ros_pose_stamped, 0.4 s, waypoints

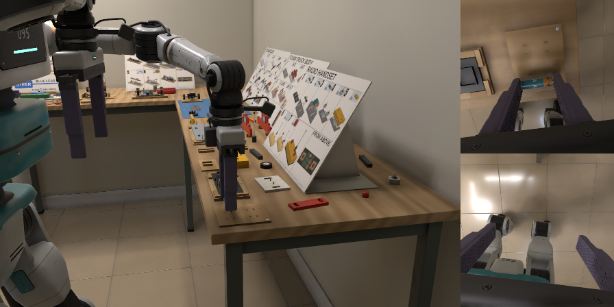R 279 -80 193, 0 0 -100, 0 -100 0, 128. L 536 -19 40, 0 0 -100, 16 -99 0, 50. Base. Camera 536 -840 401, 1 95 -30, 100 -1 -2
right_pose: {position: {x: 0.2795, y: -0.0796, z: 0.1925}, orientation: {x: -1.000, y: 0.000, z: 0.000, w: 0.001}}
right_gripper: {position: 0.1280}
left_pose: {position: {x: 0.5359, y: -0.0187, z: 0.0402}, orientation: {x: -0.997, y: -0.080, z: 0.001, w: 0.000}}
left_gripper: {position: 0.0496}
base: {forward: 0.0000, left: 0.0000, turn_left: 0.000}

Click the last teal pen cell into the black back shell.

right_pose: {position: {x: 0.2794, y: -0.0795, z: 0.1925}, orientation: {x: -1.000, y: 0.000, z: 0.000, w: 0.001}}
left_pose: {position: {x: 0.5306, y: 0.0203, z: 0.0608}, orientation: {x: -0.997, y: -0.080, z: 0.002, w: 0.001}}
left_gripper: {position: 0.0455}
